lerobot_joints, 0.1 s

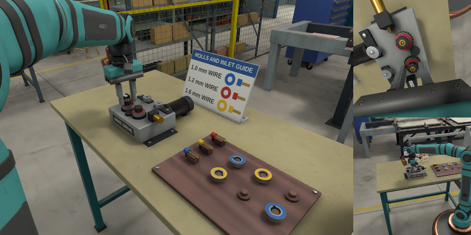R joints -52 -1 103 0 78 -41, 419 461 84, 0 0 -100, -100 -5 0, 33. Camera 174 -250 443, 45 74 -51, 85 -53 -2
{"j1.pos": -52.1, "j2.pos": -0.9, "j3.pos": 103.2, "j4.pos": -0.1, "j5.pos": 77.6, "j6.pos": -40.9, "grip.pos": 30}

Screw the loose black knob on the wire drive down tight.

{"j1.pos": -52.2, "j2.pos": -0.8, "j3.pos": 103.2, "j4.pos": -0.1, "j5.pos": 77.6, "j6.pos": -76.4, "grip.pos": 30}
